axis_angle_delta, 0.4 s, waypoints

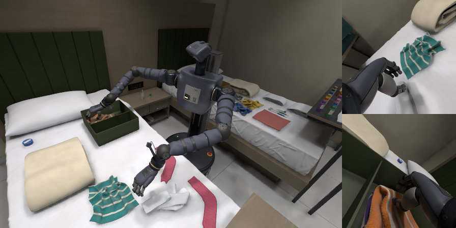R 583 -577 652, 25 -16 -96, 89 -35 29, 29, tips 16 25 124, 21 69 125, 4 69 125, -13 68 122, -28 70 110. L 747 134 687, 3 0 -100, -97 25 -3, 31, tips 15 -24 125, 21 -70 125, 4 -70 125, -12 -71 121, -27 -73 109. Base. Camera 1055 478 1437, -68 -47 -56, -60 79 7

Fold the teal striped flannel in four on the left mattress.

right position: 0.6 0.0 0.5; rotation: -0.20 -0.97 -0.11 3.3; gripper: 3.1; thumb: 0.0 -0.2 0.0; index: 0.0 0.2 0.1; middle: 0.0 0.1 0.0; ring: 0.1 0.2 -0.1; little: 0.0 0.1 0.0
left position: 0.0 0.0 0.0; thumb: 0.0 0.0 0.0; index: 0.0 0.0 0.0; middle: 0.0 0.0 0.0; ring: 0.0 0.0 0.0; little: 0.0 0.0 0.0
base: 0.0 0.0 0.0
